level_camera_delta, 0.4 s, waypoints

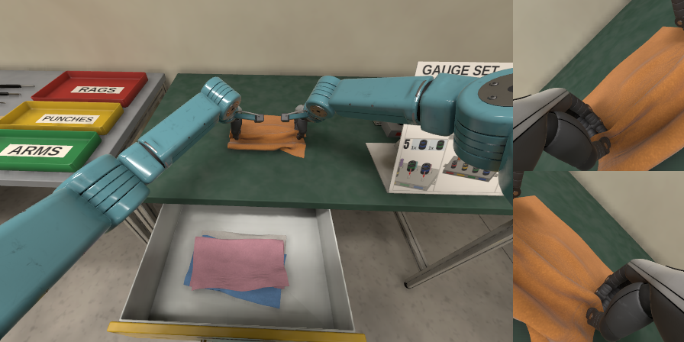R 135 447 539, 0 100 1, -1 -1 100, 3, tips 17 43 120, 20 59 122, 4 63 123. L -63 446 537, 0 100 2, 1 2 -100, 3, tips 17 -43 120, 20 -59 123, 4 -62 123. Base. Head 0 49. Camera 1310, 0 75 66, 100 0 0

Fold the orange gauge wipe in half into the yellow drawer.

R500500499501500500506t498493503i501502502m500498501 L500500498500500500507t499507503i500499501m500500501 B500500500
